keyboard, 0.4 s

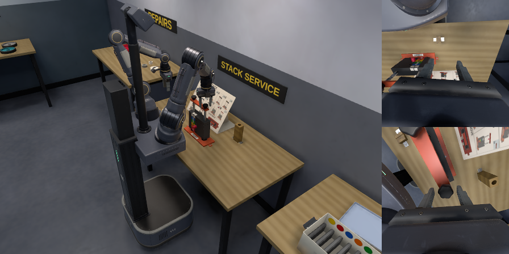R 93 881 1488, 0 100 0, 97 0 24, 56. L -171 838 1653, 0 100 0, -44 0 90, 56. Base. Camera 1897, 0 58 81, 100 0 0

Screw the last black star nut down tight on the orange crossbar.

R> r68
